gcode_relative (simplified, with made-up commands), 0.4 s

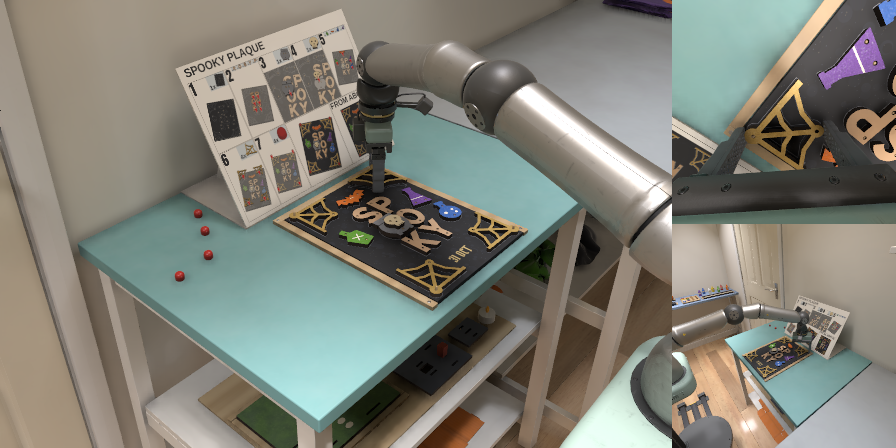R 725 -229 827, 0 0 -100, -69 72 0, 87. Base. Camera -39 721 1537, 56 -61 -56, -74 -67 -1

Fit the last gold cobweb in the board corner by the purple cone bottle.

G91 G1 X-0.2 Y0.1 Z-4.8 A0.0 B0.0 C0.0 S78.8
